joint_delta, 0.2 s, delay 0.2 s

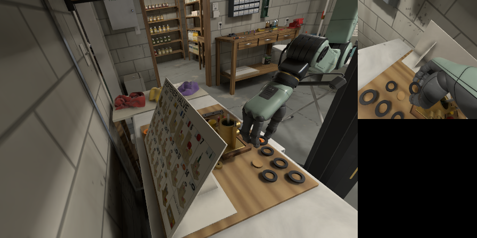R joints -52 -7 119 -11 -74 16, 374 340 127, 2 2 -100, 82 57 3, 34, tips 19 27 149, 31 81 150, 8 81 149, -14 50 70. Torso joints 806. Base. Camera 499 752 476, 24 -80 -55, -97 -20 -13

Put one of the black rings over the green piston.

R622529571579411376485t502512498i499492498m500496499r500501498 B500500500
